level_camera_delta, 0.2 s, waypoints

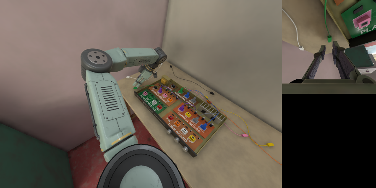R -33 493 543, -55 84 0, 0 0 -100, 21. Base. Camera 548, 0 75 67, 100 0 0

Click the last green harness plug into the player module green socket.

R500526500500501499500 B500500500
